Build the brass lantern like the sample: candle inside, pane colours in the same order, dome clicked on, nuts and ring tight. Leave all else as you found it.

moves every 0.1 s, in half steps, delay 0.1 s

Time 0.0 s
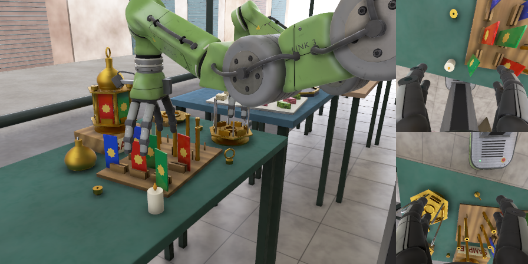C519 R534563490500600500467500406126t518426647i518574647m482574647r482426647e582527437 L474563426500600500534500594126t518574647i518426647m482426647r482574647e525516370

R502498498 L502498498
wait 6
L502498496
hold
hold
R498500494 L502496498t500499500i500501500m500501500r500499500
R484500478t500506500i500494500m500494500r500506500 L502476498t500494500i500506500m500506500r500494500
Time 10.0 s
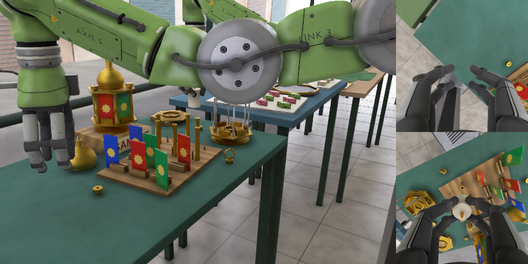C519 R499548483500600500418500442011t519487646i518514646m482513646r482487645e563513449 L443553374500600500477500597027t518522647i518478646m482478646r482522646e515510354

R560494594
R560494592502504500500
R558496590
R556496584502502498500
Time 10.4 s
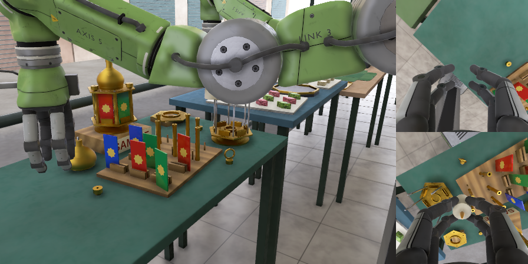C519 R511547503499600500417499444011t519487646i518514646m482513646r482487645e564511454 L443553374500600500477500597027t518522647i518478646m482478646r482522646e515510354

R550494576502502498500
R544494566502502500500
R536496554 L502498498
R530496542
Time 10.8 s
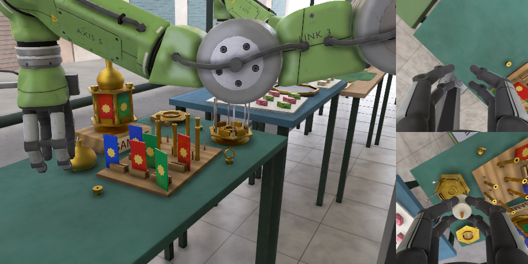C519 R521547520500600500416500446011t519487646i518514646m482513646r482487645e564509461 L443553374500600500477500597027t518522647i518478646m482478646r482522646e515510354

R522496530
R516496520
R510498510
R506498504i501479490m501480491r501520491
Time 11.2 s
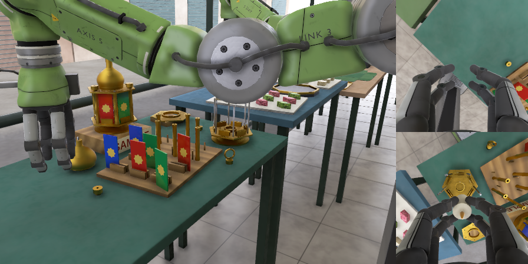C519 R526547528500600500416500446011t519487646i518514646m482513646r482487645e564508465 L443552374500600500477500597027t518522647i518478646m482478646r482522646e515510354

Re500474498
Re500474498
R500498498
hold
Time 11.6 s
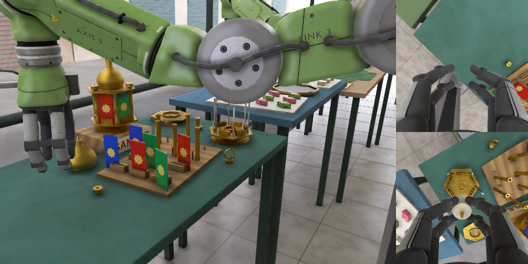C519 R527547528500600500416500446011t519487646i518514646m482513646r482487646e565508465 L443553374500600500477500597027t518522647i518478646m482478646r482522646e515510354

hold
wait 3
R502498496
R502498494
Re500480496
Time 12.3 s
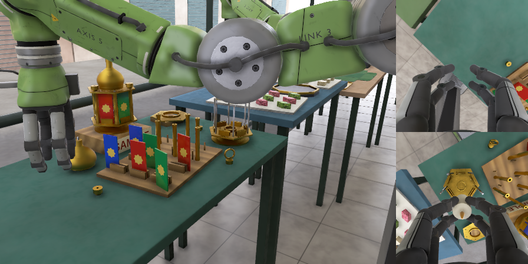C519 R527547528500600501416500446011t519487646i518514646m482513646r482487646e565508465 L443553374500600500477500597027t518522647i518478646m482478646r482522646e515510354

Re500482498
hold
hold
R502518498
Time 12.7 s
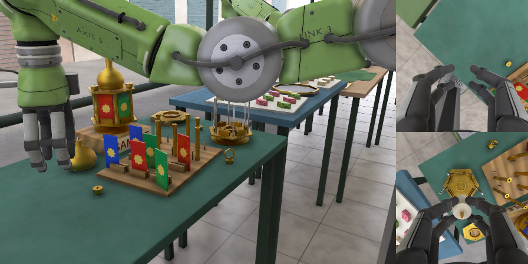C519 R527547528500600500416500446011t519487646i518514646m482513646r482487646e565505464 L443552374500600500477500597027t518522647i518478646m482478646r482522646e515510354

R504540496
R506564496
R506578496
R506582496
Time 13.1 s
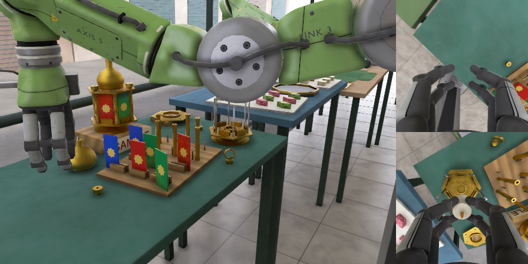C519 R527557528500600500416500446011t519487646i518514646m482513646r482487646e566511463 L443553374500600500477500597027t518522647i518478646m482478646r482522646e515510354

R506576496
R506566496
R504554496
R504540496i501479490m501480491r501520491
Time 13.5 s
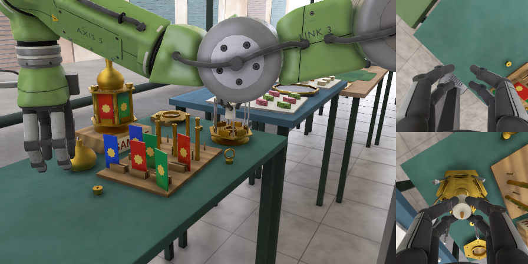C519 R528573527500600500416500446011t519487646i518514646m482513646r482487646e567519461 L443553374500600500477500597027t518522647i518478646m482478646r482522646e515510354

R504528496i501479490m501480491r501520491
R504516498t499513494i501480491m501482492r501518492
R502508498t499510496i501485494m501487495r501513495
Ri501485494m501487495r501513495
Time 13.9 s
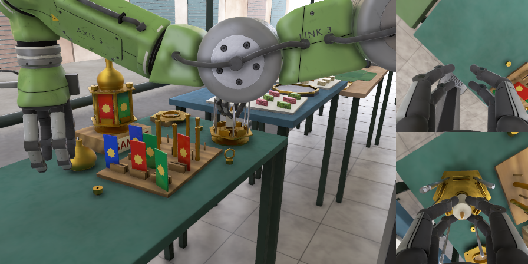C519 R528579527500600500416500446011t519487646i518514646m482514646r482487646e568522460 L443553374500600500477500597027t518522647i518478646m482478646r482522646e515510354

Ri501485494m501487495r501514495
Ri501485494m501487495r501514495
Ri501485494m501487495r501514494
Ri501485494m501486495r501514494
Ri501485494m501486495r501514494
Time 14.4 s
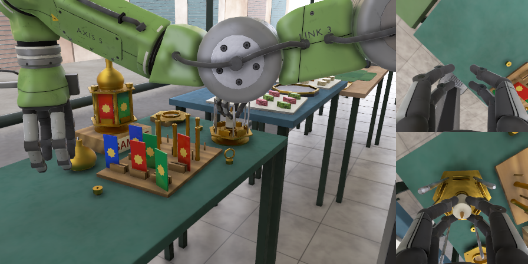C519 R528579527500600501416500446011t519487646i518514646m482514646r482486646e568522460 L443553374500600500477500597027t518522647i518478646m482478646r482522646e515510354

Ri501485493m501486494r501514494
Ri501485493m501486494r501514494
Ri501485493m501486494r501514494
Ri501485494m501486495r501514494
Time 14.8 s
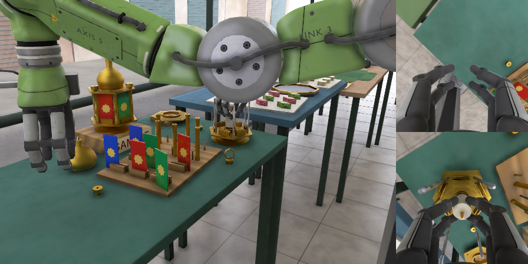C519 R528579527500600501416500446011t519487646i518514646m482514646r482486646e568522460 L443553374500600500477500597027t518522647i518478646m482478646r482522646e515510354

Ri501485494m501486495r501514494
Ri501485494m502486495r501514494
Ri501485493m502486494r502514494
Ri502485493m502486494r502514494
R502500500i502485493m502486494r502514494
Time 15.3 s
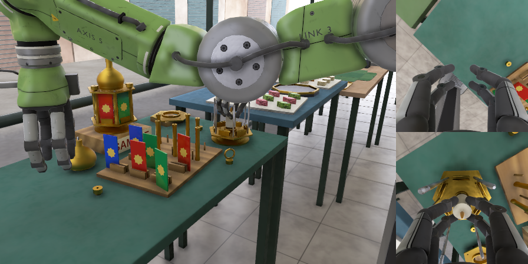C519 R528579527500600501416500446011t519487646i518514646m482514646r482486646e568522460 L443553374500600500477500597027t518522647i518478646m482478646r482522646e515510354

R502502500i502485494m502486495r502514494
R500504500i502485494m502486495r502514494
R500506500i502485494m502486495r502514494
R502508498i502485494m502486494r502514494
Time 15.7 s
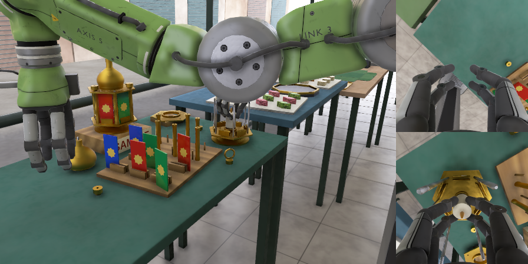C519 R528580527500600500416500446011t519487646i518514646m482514646r482486646e568523460 L443553374500600500477500597027t518522647i518478646m482478646r482522646e515510354

R502510498i502485494m502486494r502514494
R502512498i502485494m502486494r502514494
R502510498i502485494m502486495r502514494
Rt499511495i502484493m502485494r502515493
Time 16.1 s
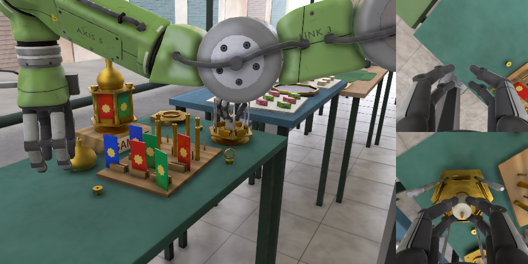C519 R528582527500600500416500446011t519487646i518514646m482514646r482486646e568523460 L443553374500600500477500597027t518522647i518478646m482478646r482522646e515510354

Rt499513494i502482492m502483492r502518492
Rt499514494i502479491m502480491r502520491
Rt499515493i502478490m502479490r502520490
Rt499510496i501485494m501485494r501515494
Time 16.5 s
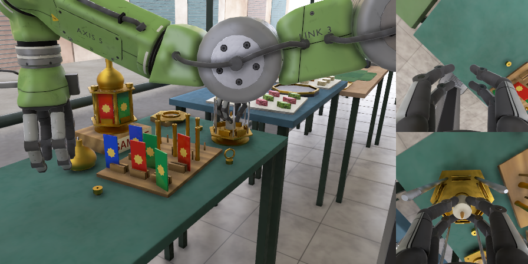C519 R528583527500600500416500446011t519487646i518514646m482514646r482487646e568524460 L443553374500600500477500597027t518522647i518478646m482478646r482522646e515510354

R500500498t500503499i500496499m500496499r500504499
Rt500499500i500501500m500501500r500499500
Rt500499500i500501500m500501500r500499500
R502498498t500498500i500502500m500502500r500499500
Rt500498500i500502500m500502500r500498500
R502496498t500494500i500506500m500506500r500494500
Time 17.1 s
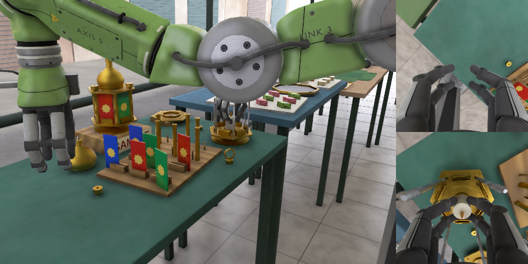C519 R528583527500600501416500446016t519485646i518517646m482516646r482484646e568524460 L443553374500600500477500597027t518522647i518478646m482478646r482522646e515510354

R502492498t499493500i500507500m500507500r500493500
R502486498t499494500i500506500m500507500r500494500
R502472498t500498500i500502500m500503500r500498500
R500456498m500501500
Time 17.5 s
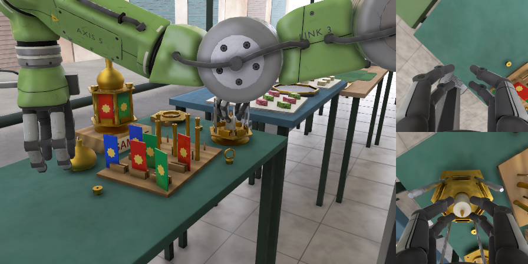C519 R528581527500600501416500446029t518478646i518523647m482523646r482478646e568523460 L443553374500600500477500597027t518522647i518478646m482478646r482522646e515510354

R500440500i500499500m500499500
R500430500
R502426498
R502430498
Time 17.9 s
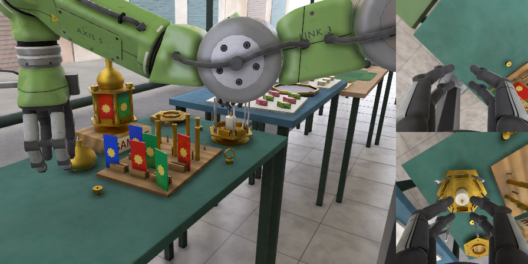C519 R528568527500600501416500446028t519478646i518522646m482522646r482478646e567519461 L443553374500600500477500597027t518522647i518478646m482478646r482522646e515510354

R502438498
R502448498498500498500
R502456498
R500466500
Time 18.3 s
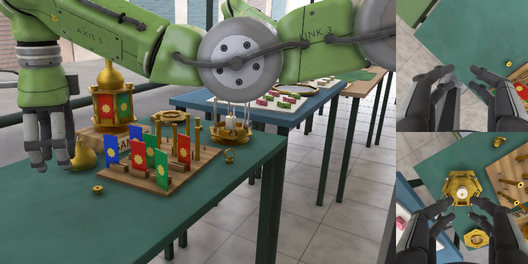C519 R528556527500600500416500446028t519478646i518522646m482522646r482478646e566513462 L443553374500600500477500597027t518522647i518478646m482478646r482522646e515510354

R500482500
hold
R502498498
hold
B500499499
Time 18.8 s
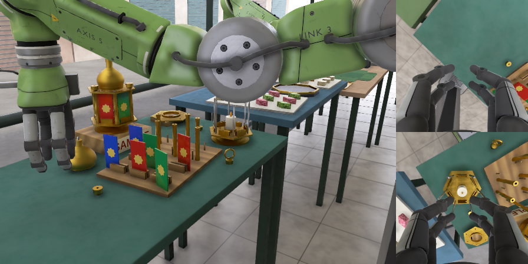C519 R528553527500600500416500446028t519478646i518522646m482522646r482478646e566510463 L443553374500600500477500597027t518522647i518478646m482478646r482522646e515510354

R502498498 B499494496
B498484491
B497472485
B495462478
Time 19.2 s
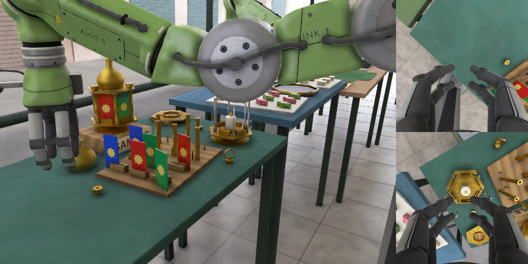C519 R532552530501600501415501447028t519478646i518522646m482522646r482478646e568510466 L444553378500600501479499598027t518522647i518478646m482478646r482522646e516510358

B493454473
B492448470
B492443468
B492442466
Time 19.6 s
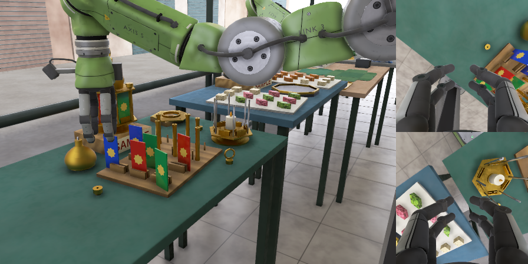C519 R555553554500600500411500454028t519478646i518522646m482522646r482478646e583510483 L454552409500600500487500599027t518522647i518478646m482478646r482522646e523510379

B491443466
B492445468
B493449471
B494456474
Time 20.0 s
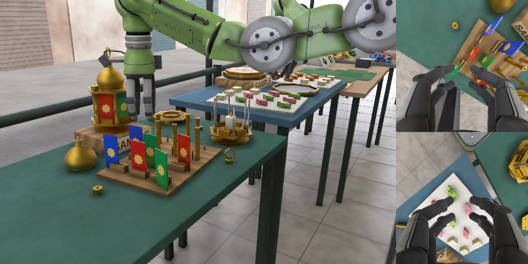C519 R583553577500600500407500463028t519478646i518522646m482522646r482478646e605510504 L469552443500600500497500600027t518522647i518478646m482478646r482522646e535510407

B495465479
B496474485
B498485491
hold
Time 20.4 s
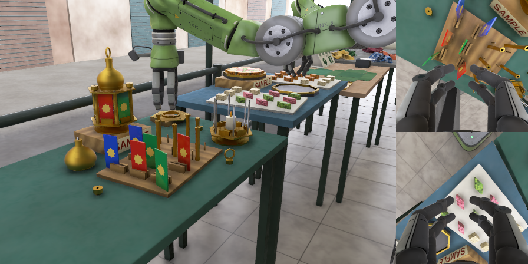C519 R601553590500600500405500468028t519478646i518522646m482522646r482478646e620510516 L480552462500600500502500600027t518522647i518478646m482478646r482522646e543510424

hold
hold
hold
hold
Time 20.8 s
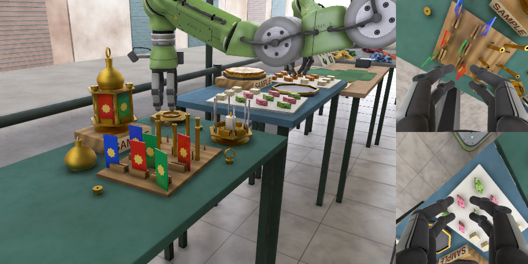C519 R600552588501600500405501469028t519478646i518522646m482522646r482478646e621510517 L478553462500600500503500600027t518522647i518478646m482478646r482522646e544510425

hold
hold
hold
hold
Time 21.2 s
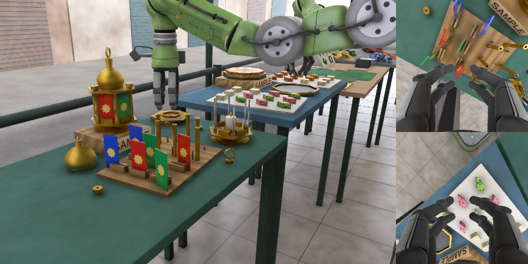C519 R601553590500600500405500469028t519478646i518522646m482522646r482478646e621510518 L480552463500600500503500600027t518522647i518478646m482478646r482522646e544510425

hold
hold
hold
hold
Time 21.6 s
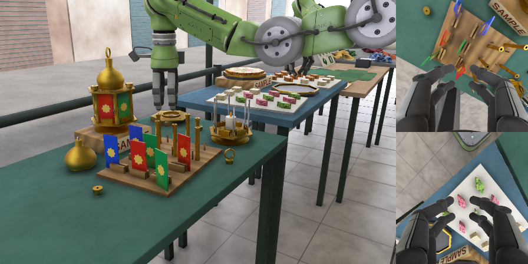C519 R601552589500600500405500469028t519478646i518522646m482522646r482478646e621510518 L479553462500600500503500600027t518522647i518478646m482478646r482522646e544510425

hold
hold
hold
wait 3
L500500496
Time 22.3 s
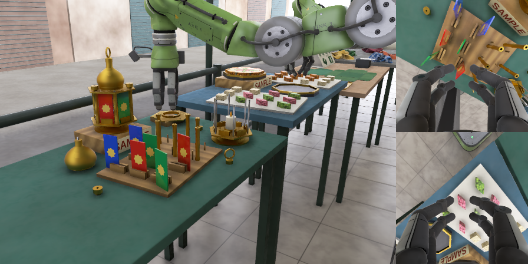C519 R601553589500600500405500469028t519478646i518522646m482522646r482478646e621510518 L479553462500600500503500600027t518522647i518478646m482478646r482522646e544510425

hold
hold
hold
L514502516
L528506536500502500500
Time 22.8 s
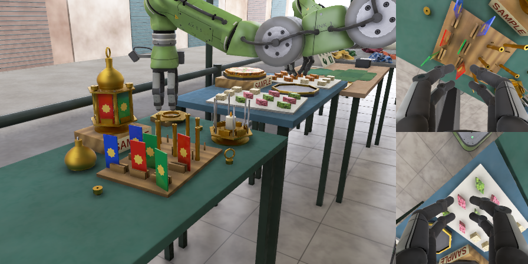C519 R601553589500600500405500469028t519478646i518522646m482522646r482478646e621510518 L479553462500600500503500600027t518522647i518478646m482478646r482522646e544510425

L540512550500508500500
L546514560500514500500
L552514566500518500500
L554514570502520500500
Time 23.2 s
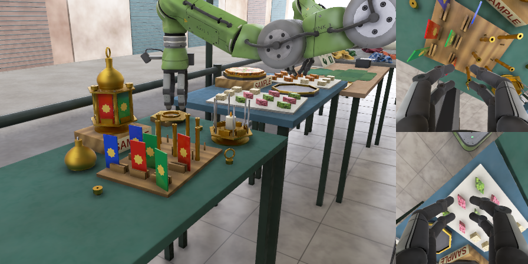C519 R601553589500600500405500469028t519478646i518522646m482522646r482478646e621510518 L486555472500600500508500600027t518522647i518478646m482478646r482522646e547512428

L552516568502522500500
L550516566502520500500
L544516556500518500500
L538520548500516500500
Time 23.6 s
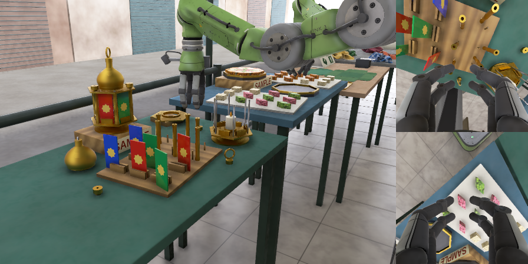C519 R601553589500600500405500469028t519478646i518522646m482522646r482478646e621510518 L497559487500600500523500597027t518522647i518478646m482478646r482522646e550514433

L526528532502512500500e504522514
L516532520502508500500
L510528508
L504518502502502500500
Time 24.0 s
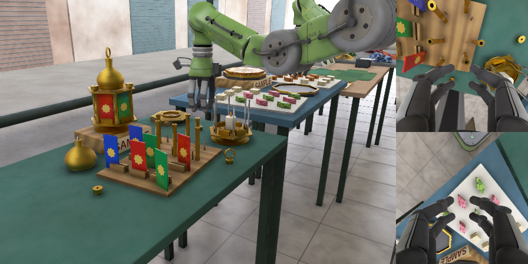C519 R601553589500600500405500469028t519478646i518522646m482522646r482478646e621511518 L503565496500600499532501595027t518522647i518478646m482478646r482522646e551517437

L500512498
L500508496
hold
hold
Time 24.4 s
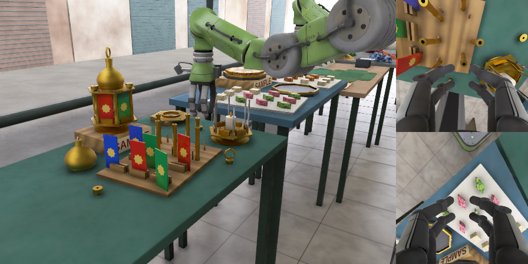C519 R601553589500600500405500469028t519478646i518522646m482522646r482478646e621511518 L503568496500600500533500594027t518522647i518478646m482478646r482522646e551519437

L500498498
hold
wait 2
L500518502t500499500i500501500m500501500r500499500
L502536506t500491497i500513496m500513496r500487496
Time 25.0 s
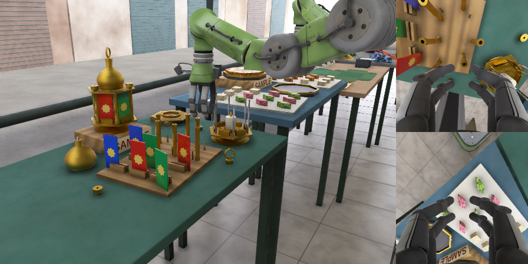C519 R601553589500600500405500469028t519478646i518522646m482522646r482478646e621511518 L503568496500600500533500594027t518522647i518478646m482478646r482522646e551519436

L502540504t500498500i500501500m500501500r500499500
L500532500t500493498i500510497m500510497r500490497
L500522498t500483493i500523490m500523490r500477490
L502514496t500497499i500504499m500504499r500496499
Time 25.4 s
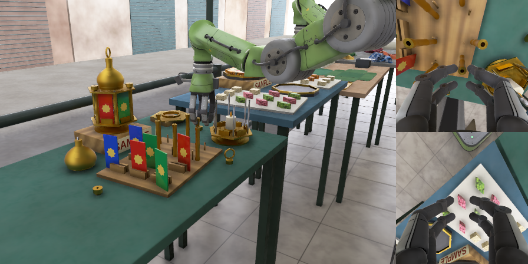C519 R601553589500600500405500469028t519478646i518522646m482522646r482478646e621511518 L503576498500600500533500594013t518515645i518486644m482486644r482514644e551521437

L502506496t500505502i500493503m500491504r500509504
Lt500506503i500491504
Lt500506502i500491503
Lt500502501i500497501
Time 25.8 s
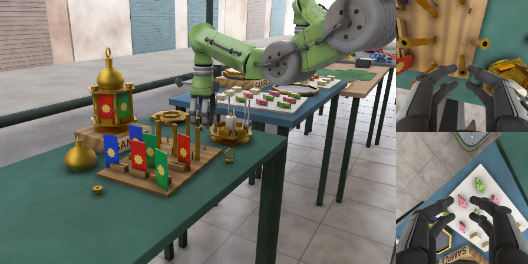C519 R601553589500600500405500469028t519478646i518522646m482522646r482478646e621511518 L504578497500600500533500594020t518518647i518482647m482484646r482516646e551522437

Lt500499500i500501500
hold
hold
hold
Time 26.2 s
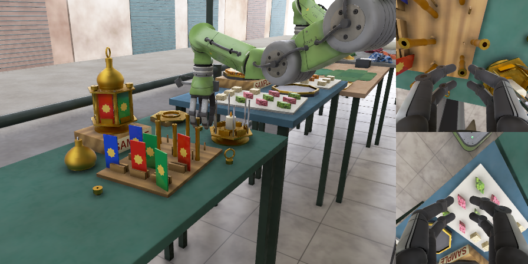C519 R601553589500600500405500469028t519478646i518522646m482522646r482478646e621511518 L503578497500600500533500594021t518518647i518481647m482482647r482518647e551522437

hold
hold
hold
hold
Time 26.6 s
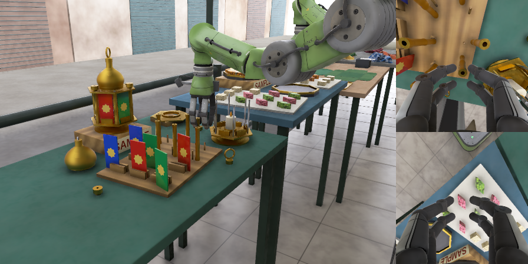C519 R601553589500600500405500469028t519478646i518522646m482522646r482478646e621511518 L503577497500600500533500594020t518518647i518482647m482482647r482518647e551522437

Lt500499500i500501500m500501500r500499500
Lt500494500i500506500m500505500r500495500
L500500498
Lt500494500i500506500m500505500r500495500
Lt500499500i500503500m500505500r500495500
